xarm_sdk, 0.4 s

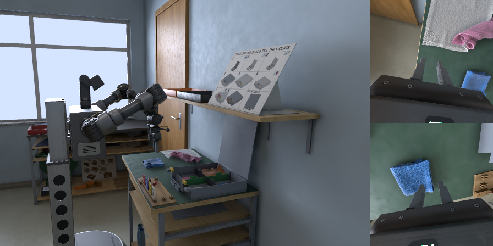R 463 -72 898, 0 -11 -99, -2 -99 11, 34. L 567 239 919, 24 -5 -97, -6 -100 4, 30. Base. Camera -53 -1699 1381, 40 90 -17, 91 -40 1
right.set_servo_cartesian([463.1, -71.8, 898.2, 173.9, -0.2, -1.3])
right.set_gripper_position(260)
left.set_servo_cartesian([567.1, 239.0, 919.1, 177.7, -14.0, -3.0])
left.set_gripper_position(229)
base.move(0.0, 0.0, 0.0)

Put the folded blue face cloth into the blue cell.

right.set_servo_cartesian([463.2, 4.1, 878.1, 169.6, -0.4, -1.2])
left.set_servo_cartesian([567.1, 238.7, 919.3, 177.7, -14.1, -3.1])
